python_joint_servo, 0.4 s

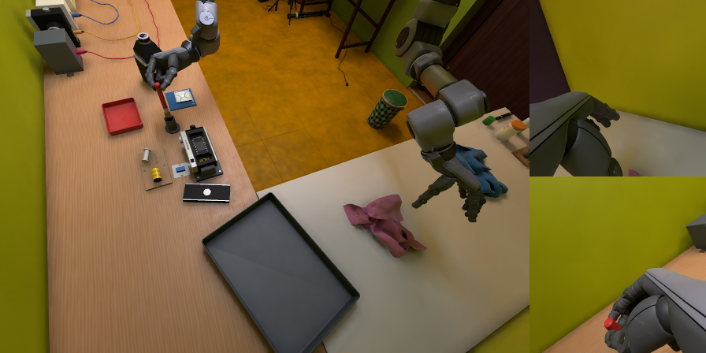R joints -41 37 107 117 48 11, 310 -509 184, 95 0 -33, 0 -100 0, 10, tips 15 35 124, 22 60 126, 5 60 125, -12 43 56, -28 40 51. L joints 12 -3 92 133 71 -90, 583 275 210, 49 10 -87, -16 -97 -20, 96, tips 15 12 123, 26 -105 124, 5 -106 125, -16 -106 122, -40 -102 103. Torso joints 656. Base. Camera 845 -187 694, -49 4 -87, -12 99 11
right.servo_j([-0.709, 0.653, 1.866, 2.049, 0.834, 0.184])
right.gripper.move(0.010)
right.move_thumb(0.015, 0.035, 0.124)
right.move_index(0.022, 0.060, 0.126)
right.move_middle(0.005, 0.060, 0.125)
right.move_ring(-0.012, 0.043, 0.056)
right.move_little(-0.028, 0.040, 0.051)
left.servo_j([0.209, -0.053, 1.606, 2.314, 1.232, -1.575])
left.gripper.move(0.096)
left.move_thumb(0.015, 0.012, 0.123)
left.move_index(0.026, -0.105, 0.124)
left.move_middle(0.005, -0.106, 0.125)
left.move_ring(-0.016, -0.106, 0.122)
left.move_little(-0.040, -0.102, 0.103)
torso.move(0.656)
base.move(0.000, 0.000, 0.000)

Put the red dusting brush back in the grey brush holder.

right.servo_j([-0.686, 0.618, 1.828, 2.012, 0.804, 0.192])
right.gripper.move(0.000)
right.move_thumb(0.016, 0.047, 0.121)
right.move_index(0.021, 0.054, 0.124)
right.move_middle(0.005, 0.055, 0.123)
right.move_little(-0.027, 0.040, 0.051)
